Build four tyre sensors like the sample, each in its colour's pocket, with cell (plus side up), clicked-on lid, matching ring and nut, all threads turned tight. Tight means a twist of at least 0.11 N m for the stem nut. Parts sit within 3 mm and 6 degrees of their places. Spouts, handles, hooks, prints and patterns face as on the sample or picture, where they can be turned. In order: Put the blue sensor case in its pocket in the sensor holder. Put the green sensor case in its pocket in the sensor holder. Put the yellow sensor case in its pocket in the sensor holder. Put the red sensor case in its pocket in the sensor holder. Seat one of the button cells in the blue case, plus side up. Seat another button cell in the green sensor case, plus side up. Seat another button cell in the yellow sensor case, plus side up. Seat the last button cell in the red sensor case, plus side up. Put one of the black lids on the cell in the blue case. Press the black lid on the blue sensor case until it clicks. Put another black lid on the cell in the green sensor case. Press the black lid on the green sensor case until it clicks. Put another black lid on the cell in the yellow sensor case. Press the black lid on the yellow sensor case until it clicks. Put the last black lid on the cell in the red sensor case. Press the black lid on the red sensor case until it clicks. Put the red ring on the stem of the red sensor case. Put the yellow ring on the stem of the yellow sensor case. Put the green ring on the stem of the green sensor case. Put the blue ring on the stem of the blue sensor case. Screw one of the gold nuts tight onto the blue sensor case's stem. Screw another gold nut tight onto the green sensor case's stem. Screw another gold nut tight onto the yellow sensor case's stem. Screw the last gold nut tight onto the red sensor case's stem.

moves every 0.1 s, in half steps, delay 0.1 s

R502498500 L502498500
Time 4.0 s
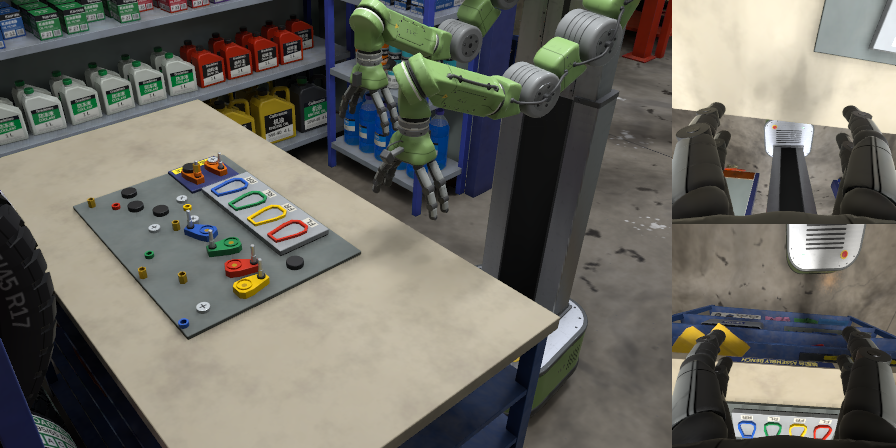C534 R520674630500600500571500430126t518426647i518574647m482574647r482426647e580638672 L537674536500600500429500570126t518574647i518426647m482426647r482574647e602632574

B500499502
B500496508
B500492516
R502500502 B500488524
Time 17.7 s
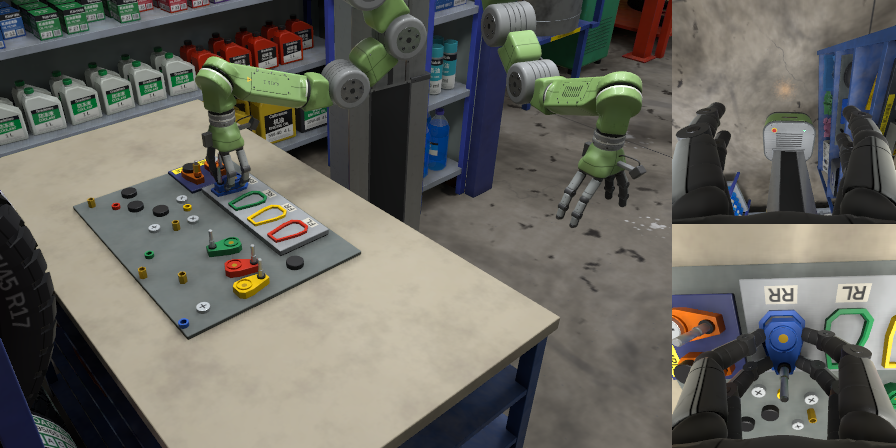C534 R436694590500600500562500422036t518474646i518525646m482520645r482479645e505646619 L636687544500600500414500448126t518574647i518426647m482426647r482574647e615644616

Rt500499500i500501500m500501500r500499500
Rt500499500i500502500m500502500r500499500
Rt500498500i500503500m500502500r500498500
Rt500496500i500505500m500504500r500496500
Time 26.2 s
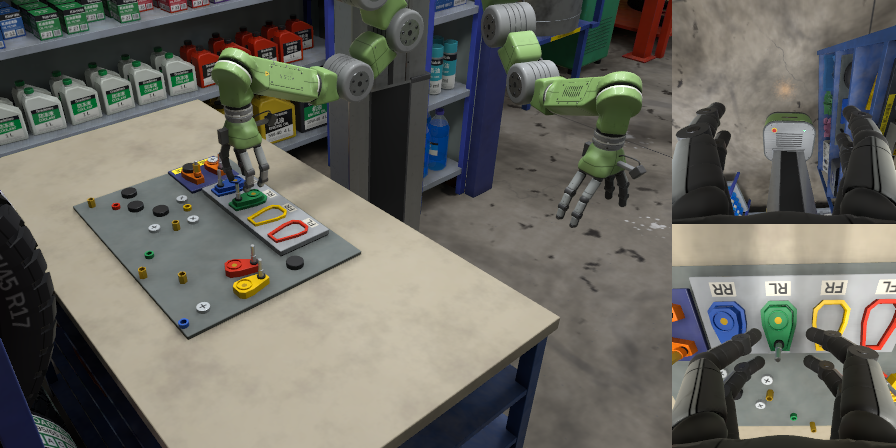C534 R449680570500600500563500422049t519468647i518532646m482532646r482468646e507641617 L636687544500600500414500448126t518574647i518426647m482426647r482574647e615645616

R512438403
R515448387
R516468381498498500500
R516490379
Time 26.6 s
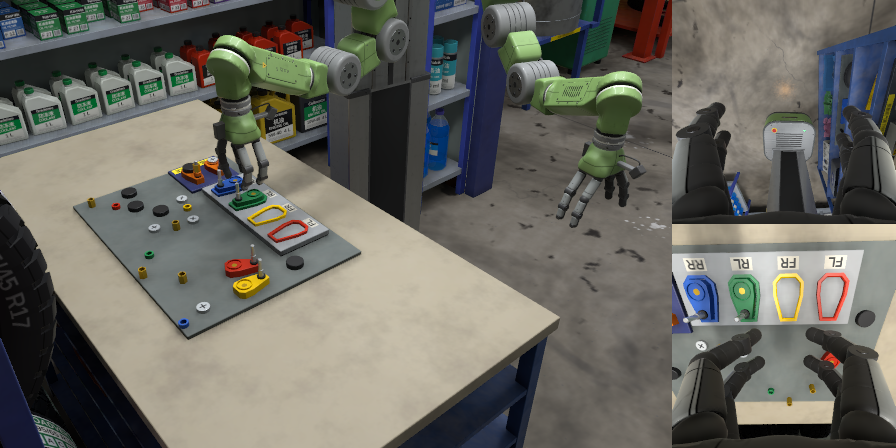C534 R451669549500600501563501423049t519468647i518532646m482532646r482468646e499633606 L636687544500600500414500448126t518574647i518426647m482426647r482574647e615645616

R516514379e473500418
R516532379e478498419
R516550379e483510417 Le500500498
R516556383e483518416 Le500496498
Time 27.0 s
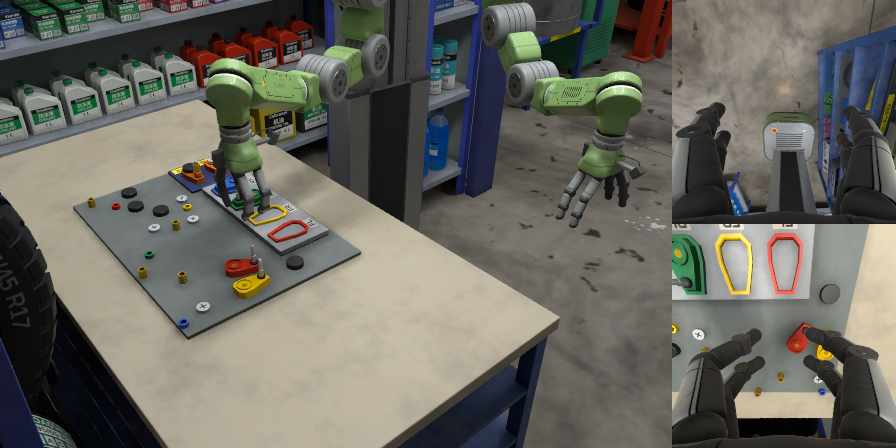C534 R455673524500600502564501423049t519468647i518532646m482532646r482468646e493631589 L636687544500600500414500448126t518574647i518426647m482426647r482574647e615645616

R513554395e488514423 Le500494498
R512546411
R507532438
R505520464
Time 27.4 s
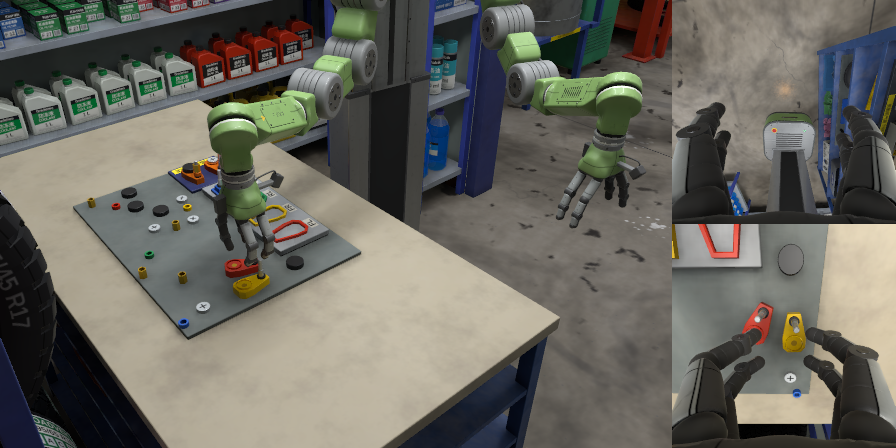C534 R457683503501600502564501423049t519468647i518532646m482532646r482468646e490632573 L636687544500600500414500448126t518574647i518426647m482426647r482574647e615645616

R503510486
hold
hold
hold
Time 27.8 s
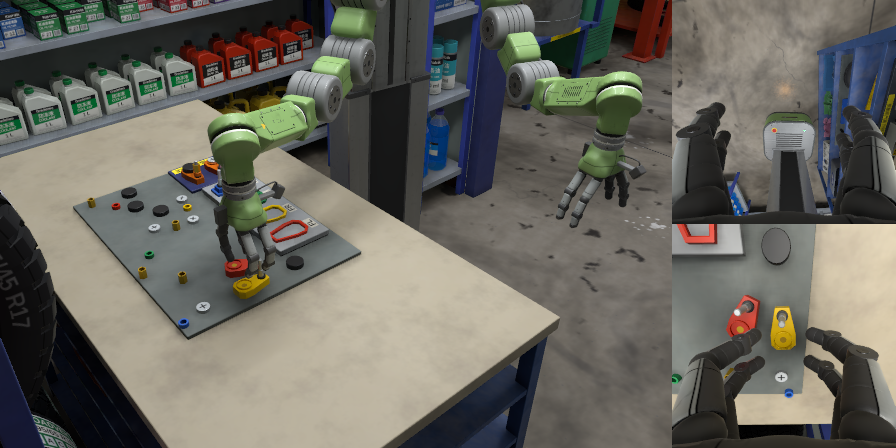C534 R458685499500600500564500423049t519468647i518532646m482532646r482468646e489632569 L636687544500600500414500448126t518574647i518426647m482426647r482574647e615645616

hold
hold
R499498504
R499498504
hold
